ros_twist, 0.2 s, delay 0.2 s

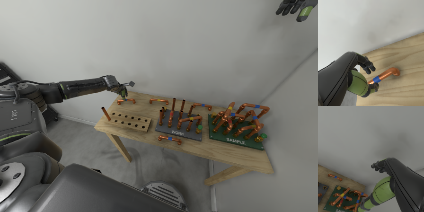R 551 -180 522, 0 0 -100, 100 -4 0, 96, tips 15 -12 123, 21 106 124, 4 106 125, -13 107 122, -28 104 102. L 548 435 44, 0 0 -100, -90 -44 0, 30, tips 15 -24 125, 24 -70 126, 7 -69 125, -10 -40 66, -21 -39 60. Base. Camera 99 27 559, 64 22 -74, 32 -95 0

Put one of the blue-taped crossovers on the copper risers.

right_twist: {linear: {x: 0.000, y: 0.000, z: 0.000}, angular: {x: 0.00, y: 0.00, z: 0.00}}
right_gripper: {position: 0.096}
right_thumb: {thumb_x: 0.000, thumb_y: 0.000, thumb_z: 0.000}
right_index: {index_x: 0.000, index_y: 0.000, index_z: 0.000}
right_middle: {middle_x: 0.000, middle_y: 0.000, middle_z: 0.000}
right_ring: {ring_x: 0.000, ring_y: 0.000, ring_z: 0.000}
right_little: {little_x: 0.000, little_y: 0.000, little_z: 0.000}
left_twist: {linear: {x: -0.004, y: 0.000, z: -0.032}, angular: {x: 0.00, y: 0.00, z: 0.00}}
left_gripper: {position: 0.022}
left_thumb: {thumb_x: -0.002, thumb_y: -0.030, thumb_z: 0.000}
left_index: {index_x: 0.000, index_y: 0.032, index_z: 0.002}
left_middle: {middle_x: 0.000, middle_y: 0.028, middle_z: 0.000}
left_ring: {ring_x: 0.000, ring_y: 0.000, ring_z: 0.000}
left_little: {little_x: 0.000, little_y: 0.000, little_z: 0.000}
cmd_vel: {linear: {x: 0.000, y: 0.000}, angular: {z: 0.00}}
